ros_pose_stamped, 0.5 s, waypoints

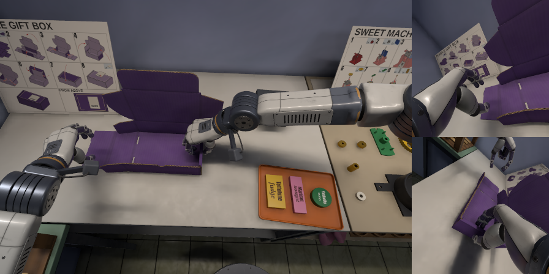R 583 33 56, 0 0 -100, 38 92 0, 21, tips 15 29 125, 24 65 126, 7 64 125, -10 40 66, -21 39 59. L 660 331 116, 34 -14 -93, -94 1 -34, 47, tips 15 -16 125, 24 -77 125, 6 -78 125, -10 -40 66, -22 -39 60. Camera 314 118 631, 47 -18 -87, -31 -95 3
right_pose: {position: {x: 0.5832, y: 0.0334, z: 0.0564}, orientation: {x: 0.196, y: 0.981, z: 0.001, w: 0.000}}
right_gripper: {position: 0.0205}
right_thumb: {thumb_x: 0.0152, thumb_y: 0.0287, thumb_z: 0.1247}
right_index: {index_x: 0.0235, index_y: 0.0645, index_z: 0.1256}
right_middle: {middle_x: 0.0065, middle_y: 0.0640, middle_z: 0.1250}
right_ring: {ring_x: -0.0100, ring_y: 0.0398, ring_z: 0.0656}
right_little: {little_x: -0.0215, little_y: 0.0387, little_z: 0.0594}
left_pose: {position: {x: 0.6597, y: 0.3307, z: 0.1160}, orientation: {x: -0.682, y: 0.707, z: -0.172, w: 0.073}}
left_gripper: {position: 0.0466}
left_thumb: {thumb_x: 0.0152, thumb_y: -0.0161, thumb_z: 0.1246}
left_index: {index_x: 0.0240, index_y: -0.0773, index_z: 0.1253}
left_middle: {middle_x: 0.0062, middle_y: -0.0781, middle_z: 0.1249}
left_ring: {ring_x: -0.0099, ring_y: -0.0403, ring_z: 0.0657}
left_little: {little_x: -0.0217, little_y: -0.0386, little_z: 0.0600}

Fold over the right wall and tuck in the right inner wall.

right_pose: {position: {x: 0.5867, y: 0.0285, z: 0.0537}, orientation: {x: 0.183, y: 0.983, z: 0.001, w: 0.000}}
right_gripper: {position: 0.0098}
right_thumb: {thumb_x: 0.0152, thumb_y: 0.0347, thumb_z: 0.1247}
right_index: {index_x: 0.0235, index_y: 0.0585, index_z: 0.1256}
right_middle: {middle_x: 0.0065, middle_y: 0.0600, middle_z: 0.1260}
right_ring: {ring_x: -0.0100, ring_y: 0.0398, ring_z: 0.0655}
right_little: {little_x: -0.0208, little_y: 0.0388, little_z: 0.0587}
left_pose: {position: {x: 0.6523, y: 0.3315, z: 0.1141}, orientation: {x: -0.613, y: 0.767, z: -0.179, w: 0.063}}
left_gripper: {position: 0.0468}
left_thumb: {thumb_x: 0.0153, thumb_y: -0.0154, thumb_z: 0.1241}
left_index: {index_x: 0.0240, index_y: -0.0772, index_z: 0.1252}
left_middle: {middle_x: 0.0062, middle_y: -0.0779, middle_z: 0.1248}
left_ring: {ring_x: -0.0099, ring_y: -0.0403, ring_z: 0.0653}
left_little: {little_x: -0.0215, little_y: -0.0387, little_z: 0.0601}
